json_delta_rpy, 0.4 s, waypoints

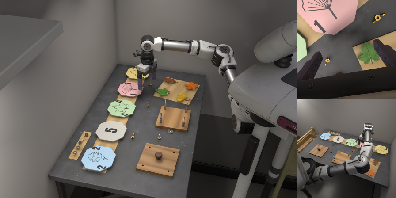R 795 61 82, -1 0 -100, 24 -97 0, 110. Base. Camera -222 960 987, 60 -53 -60, -66 -75 1

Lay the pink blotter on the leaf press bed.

{"arm": {"position": {"x": 23.6, "y": 18.8, "z": -7.1}, "rotation": {"roll": 0.1, "pitch": -0.5, "yaw": 0.6}}}
